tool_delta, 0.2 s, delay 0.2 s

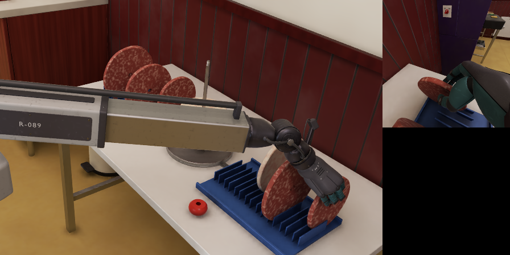R 425 731 946, 36 81 46, 68 11 -73, 27, tips 15 27 122, 21 69 123, 4 68 123, -13 68 120, -27 71 108. Base. Camera 886, 4 52 86, 100 -7 0

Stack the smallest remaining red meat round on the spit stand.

R500501505500500500499t500502500i500499500m500498500r500498500l500500500 B500500500
